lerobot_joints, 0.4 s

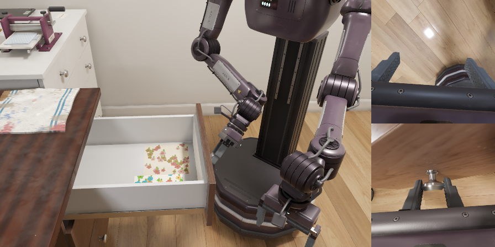R joints 18 10 -89 79 69 -60 80, 425 -5 608, 71 -15 -69, -61 -61 -50, 34. L joints 31 7 13 60 -28 -92 13, 592 327 676, 0 0 -100, 0 -100 0, 110. Torso joints 640. Camera 1093 452 1331, -61 -53 -58, -66 75 1
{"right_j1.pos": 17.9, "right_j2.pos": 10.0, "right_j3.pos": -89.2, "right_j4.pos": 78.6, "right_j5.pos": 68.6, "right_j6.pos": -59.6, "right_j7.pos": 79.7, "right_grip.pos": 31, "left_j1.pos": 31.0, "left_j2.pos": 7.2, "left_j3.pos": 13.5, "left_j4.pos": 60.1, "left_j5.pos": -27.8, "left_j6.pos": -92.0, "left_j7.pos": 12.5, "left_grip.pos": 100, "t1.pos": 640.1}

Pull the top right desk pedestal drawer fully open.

{"right_j1.pos": 16.7, "right_j2.pos": 1.3, "right_j3.pos": -96.3, "right_j4.pos": 72.6, "right_j5.pos": 79.1, "right_j6.pos": -61.7, "right_j7.pos": 75.8, "right_grip.pos": 0, "left_j1.pos": 31.3, "left_j2.pos": 7.3, "left_j3.pos": 13.3, "left_j4.pos": 59.7, "left_j5.pos": -27.7, "left_j6.pos": -91.8, "left_j7.pos": 12.5, "left_grip.pos": 100, "t1.pos": 640.0}
